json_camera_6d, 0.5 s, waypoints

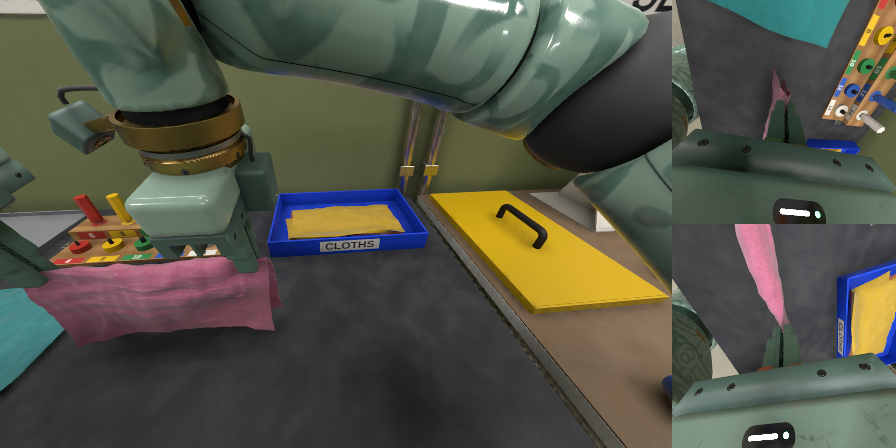R -95 37 241, 0 72 70, -7 -70 71, 2. L -307 48 225, -1 72 70, -8 -70 71, 2. Base. Head -6 36. Camera 317, 0 -81 -58
{"right": {"position": [-0.095, 0.037, 0.241], "rotation": [-0.997, 0.049, -0.055, -0.074, -0.696, 0.714], "gripper": 0.002}, "left": {"position": [-0.307, 0.048, 0.225], "rotation": [-0.996, 0.048, -0.068, -0.083, -0.696, 0.714], "gripper": 0.002}, "base": [0.000, 0.000, 0.000], "head": [-0.098, 0.620]}

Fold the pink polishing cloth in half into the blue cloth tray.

{"right": {"position": [-0.082, 0.018, 0.239], "rotation": [-0.997, 0.052, -0.052, -0.073, -0.734, 0.675], "gripper": 0.000}, "left": {"position": [-0.294, 0.029, 0.224], "rotation": [-0.996, 0.054, -0.066, -0.084, -0.737, 0.670], "gripper": 0.000}, "base": [0.000, 0.000, 0.000], "head": [-0.098, 0.620]}
